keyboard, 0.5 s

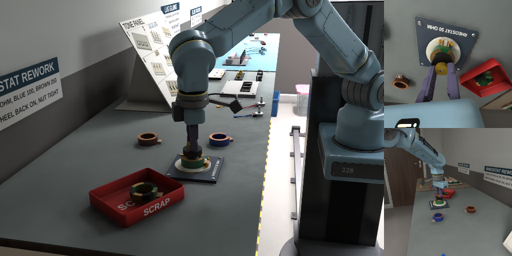R -4 338 796, 0 100 0, 20 0 -98, 22. Camera 405, -1 35 94, 100 2 0

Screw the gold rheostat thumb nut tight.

> a3 e17 x10
